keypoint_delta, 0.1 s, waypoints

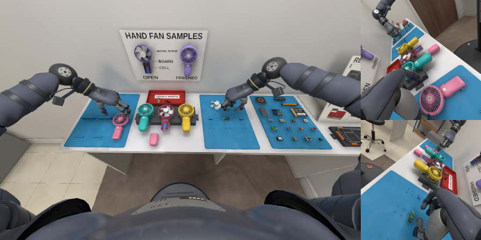R 244 446 367, 8 99 -9, -100 8 3, 10, tips 17 29 106, 18 65 108, 6 44 74, -10 40 66, -21 39 60. L -301 447 351, -1 100 -1, -100 -1 2, 88, tips 15 5 124, 24 -98 125, 7 -98 126, -10 -40 66, -21 -39 60. Base. Head -2 55. Camera 521, 0 82 57, 100 0 0

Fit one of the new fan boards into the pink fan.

R501530501505499500496500500t500500500i500500500m501500499r500500499l500500499 L499500500501501502501501500t500499501i500500500m500500500r500500499l500500500 B500500500 E501500
